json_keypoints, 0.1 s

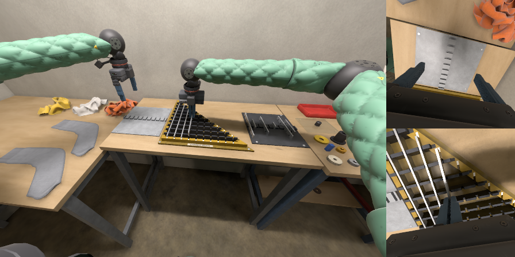R 683 77 60, 0 0 -100, 0 -100 0, 3. L 716 392 148, 0 0 -100, 100 0 0, 110. Base. Head 6 39. Camera 148 13 414, 77 8 -63, 11 -99 0
{"right": {"points": [683.2, 77.4, 179.9, 683.2, 88.5, 59.8, 683.2, 65.2, 59.9]}, "left": {"points": [715.9, 392.7, 267.6, 781.0, 392.5, 147.7, 651.0, 392.1, 147.6]}, "base": [0.0, 0.0, 0.000], "head": [0.108, 0.673]}

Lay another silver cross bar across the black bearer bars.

{"right": {"points": [683.8, 77.0, 180.8, 683.8, 86.7, 60.7, 683.8, 66.3, 60.8]}, "left": {"points": [716.0, 392.8, 267.5, 781.0, 392.7, 147.5, 651.0, 392.3, 147.4]}, "base": [0.0, 0.0, -0.001]}
